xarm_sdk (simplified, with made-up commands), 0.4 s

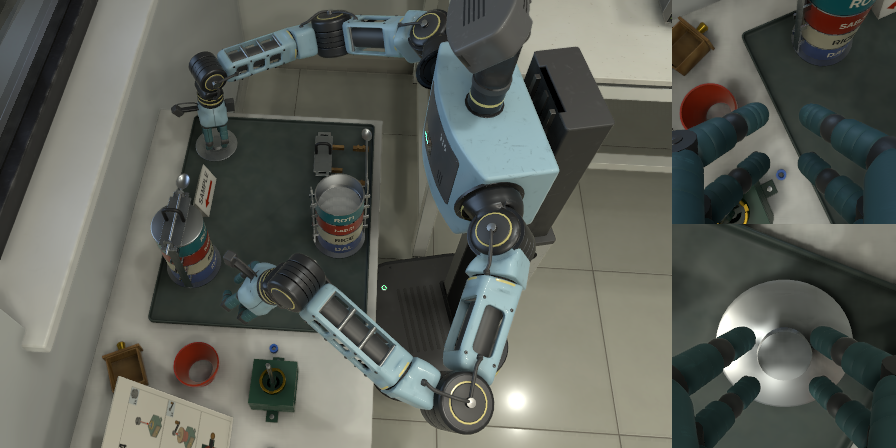R 577 -308 41, 10 1 -99, 14 -99 0, 32, tips 19 -25 130, 19 24 131, -19 25 131, -19 -24 131. L 521 212 236, 45 -35 -82, -62 -79 0, 18, tips 18 17 131, 19 -17 131, -19 -17 131, -19 17 131. Base. Camera 422 682 1260, -8 -50 -87, -99 15 0
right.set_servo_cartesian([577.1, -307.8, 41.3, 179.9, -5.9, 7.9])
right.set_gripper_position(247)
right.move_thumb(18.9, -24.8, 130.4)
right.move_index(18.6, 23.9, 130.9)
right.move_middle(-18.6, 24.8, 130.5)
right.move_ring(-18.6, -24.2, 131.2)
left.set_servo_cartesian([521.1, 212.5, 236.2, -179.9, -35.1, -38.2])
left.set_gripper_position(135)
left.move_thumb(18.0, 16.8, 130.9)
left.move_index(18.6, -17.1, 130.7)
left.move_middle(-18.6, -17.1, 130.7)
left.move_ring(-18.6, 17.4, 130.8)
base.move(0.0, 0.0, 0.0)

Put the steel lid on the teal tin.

right.set_servo_cartesian([577.3, -308.1, 29.1, 179.9, -6.0, 7.9])
right.set_gripper_position(228)
right.move_thumb(18.9, -23.5, 131.3)
right.move_index(18.6, 22.9, 131.3)
right.move_middle(-18.6, 23.0, 131.4)
right.move_ring(-18.6, -23.0, 131.7)
left.set_servo_cartesian([521.0, 212.5, 236.2, -179.9, -35.2, -38.2])
left.set_gripper_position(136)
left.move_index(18.6, -18.0, 130.3)
left.move_middle(-18.6, -17.3, 130.3)
left.move_ring(-18.6, 17.7, 130.7)
base.move(0.1, 0.0, 0.0)
